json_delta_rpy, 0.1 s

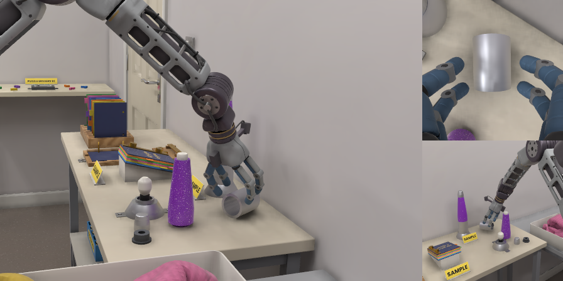R 980 -62 64, 35 23 -91, 54 -84 0, 66, tips 18 -41 146, 18 41 146, -18 40 147, -18 -40 146. Camera 521 -1115 439, 34 91 -22, 94 -34 4

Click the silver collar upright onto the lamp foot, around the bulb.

{"arm": {"position": {"x": 1.4, "y": 1.0, "z": -10.2}, "grip": 0.54}}
